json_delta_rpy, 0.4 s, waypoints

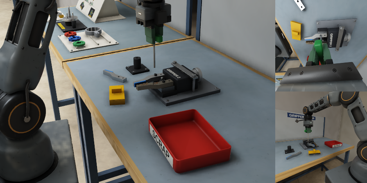R 478 228 178, 1 -1 -100, 96 28 0, 15. Base. Camera 177 -724 509, 22 86 -46, 96 -26 -3

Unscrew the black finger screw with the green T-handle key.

{"arm": {"position": {"x": 3.7, "y": -45.7, "z": -0.4}, "rotation": {"roll": 0.7, "pitch": 0.1, "yaw": -48.8}, "grip": 0.00}}
